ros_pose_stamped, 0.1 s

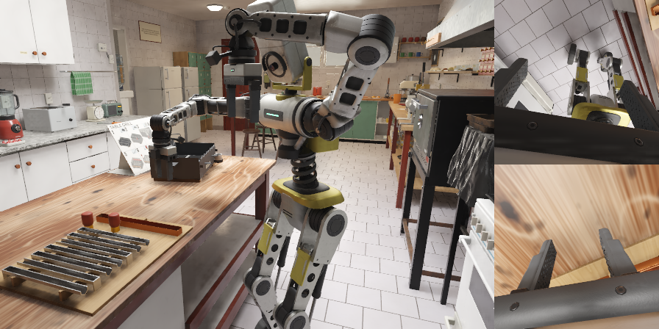R 420 -300 139, -1 0 -100, -44 90 0, 53. L 341 217 426, 0 0 -100, 0 -100 0, 110. Base. Camera 719 944 527, -46 -85 -27, -88 47 -1
right_pose: {position: {x: 0.4202, y: -0.3004, z: 0.1387}, orientation: {x: 0.224, y: -0.975, z: 0.001, w: 0.003}}
right_gripper: {position: 0.0526}
left_pose: {position: {x: 0.3411, y: 0.2167, z: 0.4263}, orientation: {x: -1.000, y: -0.001, z: -0.001, w: 0.000}}
left_gripper: {position: 0.1100}
base: {forward: 0.0000, left: 0.0000, turn_left: 0.000}

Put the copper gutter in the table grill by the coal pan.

right_pose: {position: {x: 0.4652, y: -0.2526, z: 0.1347}, orientation: {x: 0.274, y: -0.962, z: 0.002, w: -0.002}}
left_pose: {position: {x: 0.3411, y: 0.2168, z: 0.4262}, orientation: {x: -1.000, y: -0.001, z: -0.001, w: 0.000}}
